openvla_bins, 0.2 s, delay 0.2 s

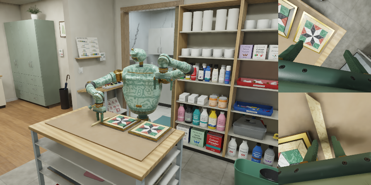R -331 231 1634, 0 97 26, -82 -14 55, 36. L 177 -33 1437, 1 97 25, 96 7 -27, 110. Base. Camera 1555, 0 -97 -26

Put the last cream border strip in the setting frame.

128 128 128 129 128 128 84 128 128 128 128 128 128 255 128 128 128
